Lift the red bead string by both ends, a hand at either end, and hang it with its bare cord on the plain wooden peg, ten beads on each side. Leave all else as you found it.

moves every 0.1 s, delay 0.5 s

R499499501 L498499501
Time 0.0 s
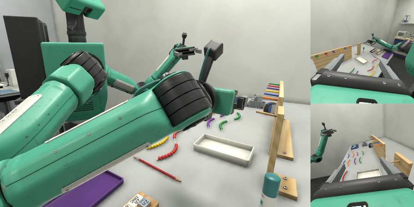C515 R539519360557515581581505442110e423547299 L542491492510510401401512491110e473554554

hold
L499500501
R498499500e499497501 Le499499499
Re498495502 Le497497499
Re498494502 Le497496499
Re498493502 Le496497499
R499500501e498492502 Le496496499
Re497491503 Le495495499
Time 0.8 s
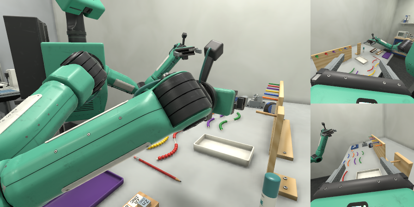C515 R539519360557515581581505442110e423547299 L543491492510510401401512491110e473554554

Re497490503 L498500500e494494499
Re496489504 Le493493499
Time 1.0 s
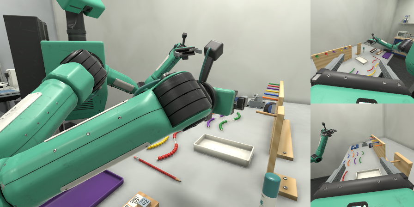C515 R539519360557515581581505442110e422546299 L543491492510509401401512491110e473553554

Re496488504 Le493492498
Re496487504 Le493492498
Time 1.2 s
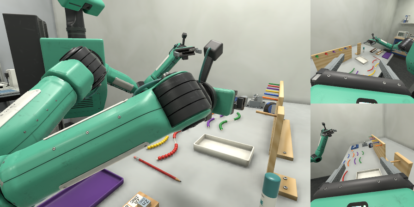C515 R539519360557515581581505442110e422545300 L543491492510509401401512491110e472553554

Re497487504 Le493492498
R498499501e497487505 Le493491498
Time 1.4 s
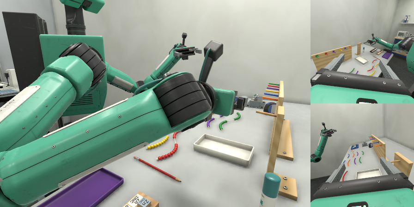C515 R539519360557515581581505442110e421543300 L543491492510509401401512491110e471551553

Re497487505 Le492490498
Re497487505 Le492490498
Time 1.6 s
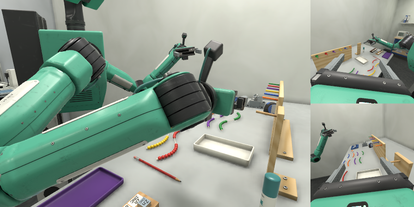C515 R539519360557515581581505442110e419539302 L543491492510510401401512491110e468549553

Re498487505 Le492490498
Re498487505 Le492490498
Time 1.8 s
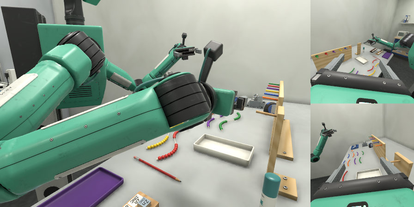C515 R539519360557515581581505442110e419538302 L543492492510510401401512491110e468548553

Re498487505 Le492489498
R498498501e498487505 L498499501e492489498
